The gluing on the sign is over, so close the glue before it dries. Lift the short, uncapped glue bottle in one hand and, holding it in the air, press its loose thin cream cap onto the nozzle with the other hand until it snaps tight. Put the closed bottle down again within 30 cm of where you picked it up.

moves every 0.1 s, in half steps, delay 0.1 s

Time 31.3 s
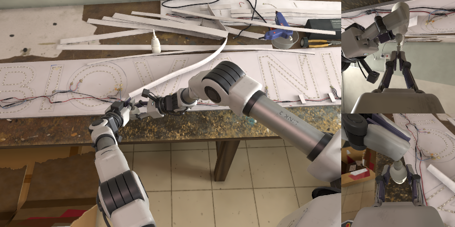C560 R449747391411545510511500599040e527654355 L449727391526549583404502529005e466659284

L502514491
L503514491
hold
hold
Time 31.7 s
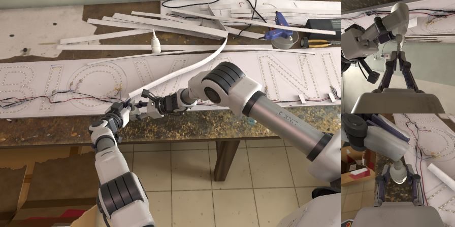C560 R449747391412546510511500599040e527655355 L448728391527549583404502529005e465661284

R501486498 L504510493
hold
hold
hold
L504500493
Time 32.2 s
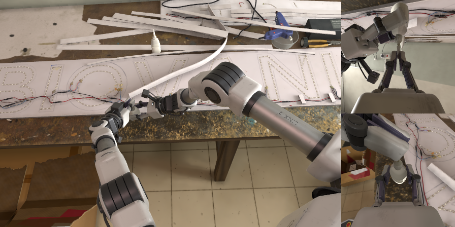C560 R449748391412546510511500599040e527655355 L448728391527549583404502529005e465662284

L504490493
L506488492
L506490492
L504492493
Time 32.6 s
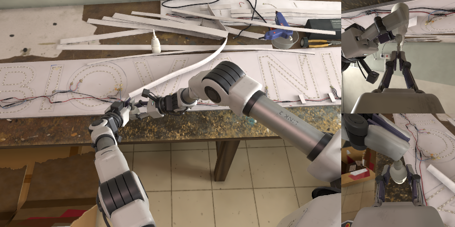C560 R449746391411544510511499599040e527654355 L448727391526549583404502529005e466659284

hold
R501498496500500500500
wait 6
L502494493
hold
hold
L504496493502500499516
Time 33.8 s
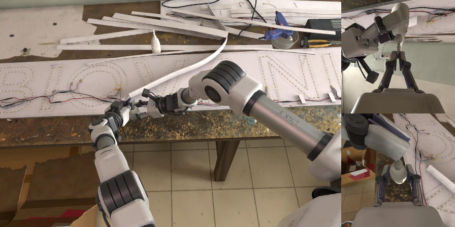C560 R449746391411544510511499599040e527654355 L448726391526550583404502529005e466659284

hold
hold
hold
L500494487
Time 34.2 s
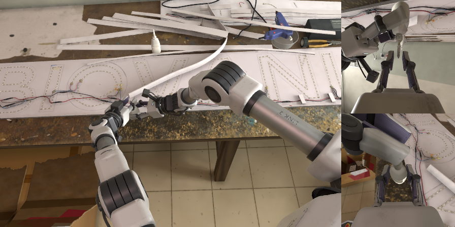C560 R449746391411544510511499599040e527654355 L449726391526549583404502529022e466659284

L496488480498500501500
L492478467
L487468450500502500500
R509496502 L483462436
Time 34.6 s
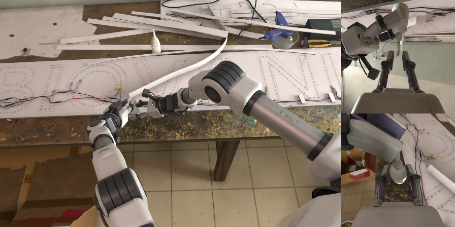C560 R449746391411544510511499599040e527654355 L448725388526550583404502529022e465654284

R524496510500502500500 L482460432
R548496521500506500500 L489466441500500500500
R573494535500508500500 L493476456
R593494545500510500500 L498486473
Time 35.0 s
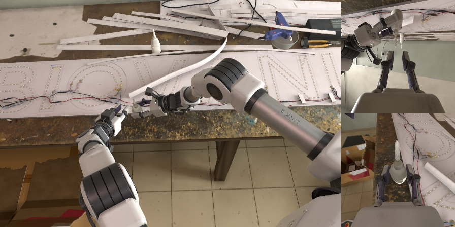C560 R455746394411544512514499599040e532652360 L444717376526549583404502529022e463636281

R601494551500510500500 L500492487500500500500
R601494551500510500500
R601496551502510499500
R603494551502512499500
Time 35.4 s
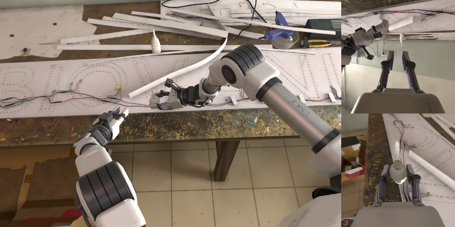C560 R475745405412544519520500598040e545649369 L443716374526549583404502529022e463635280

R603494551500512500500
R603492551500512500500
R601494551500510500500
R601494551500512500500 L501498496
